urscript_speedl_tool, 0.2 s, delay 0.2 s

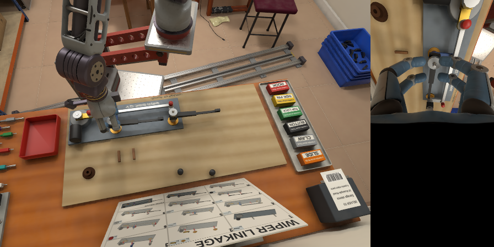R -210 614 318, 0 100 -1, -28 1 96, 23, tips 19 -19 131, 18 20 131, -18 18 131, -18 -20 131. Base. Camera 1508, 5 89 45, 100 -5 0

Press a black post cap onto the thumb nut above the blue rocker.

speedl(in_tool([-0.176, -0.192, 0.035, 0.00, 0.02, -0.11]), a=5)
rq_move(213)
set_thumb([0.000, 0.000, 0.000])
set_index([0.000, 0.000, 0.000])
set_middle([0.000, 0.000, 0.000])
set_ring([0.000, 0.000, 0.000])
set_base([0.000, 0.000, 0.00])
